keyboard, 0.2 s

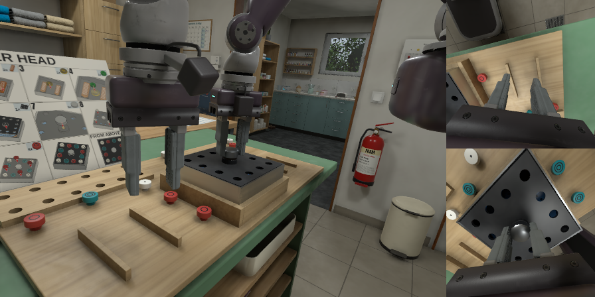R 30 152 515, 0 100 0, 92 0 38, 34. L -76 135 294, 1 100 1, -87 1 -49, 39. Base. Camera 262, 3 28 96, 100 -9 0

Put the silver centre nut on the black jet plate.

R> a1 f2 s1 e24 x13
